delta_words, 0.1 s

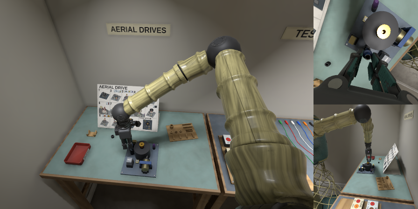R -161 708 521, 1 100 -1, 15 -1 -99, 24. Base. Head -28 39. Camera 1635, 0 63 77, 100 0 0

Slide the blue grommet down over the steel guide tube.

R down 24 near 1 tipaway 0 close 11 B500500500
